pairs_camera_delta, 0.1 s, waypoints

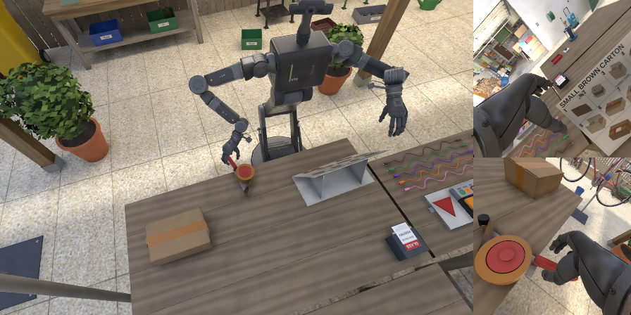R -21 16 1424, 17 69 70, -86 45 -23, 48, tips 15 17 125, 21 81 125, 4 81 125, -9 31 72, -24 30 76. L 691 -142 1135, 7 72 69, -4 -69 72, 94, tips 15 7 124, 21 -101 126, 4 -101 126, -13 -102 122, -27 -99 105. Base. Camera 1281, -5 -54 -84

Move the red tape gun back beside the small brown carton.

R: position x=+2 y=+21 z=+32 rotation rx=-0.3 ry=-0.3 rz=+0.0 grip=+1 thumb thumb_x=+0 thumb_y=+0 thumb_z=+0 index index_x=+0 index_y=+0 index_z=+0 middle middle_x=+0 middle_y=+0 middle_z=+0 ring ring_x=+0 ring_y=+0 ring_z=+0 little little_x=-3 little_y=+1 little_z=+1 | L: position x=+1 y=+1 z=+0 rotation rx=-0.1 ry=+0.1 rz=-0.3 grip=+1 thumb thumb_x=+0 thumb_y=+0 thumb_z=+0 middle middle_x=+0 middle_y=-1 middle_z=+0 ring ring_x=+0 ring_y=+0 ring_z=+0 little little_x=+0 little_y=-1 little_z=+0 | base forward=+0 left=+0 turn_left=+0.0
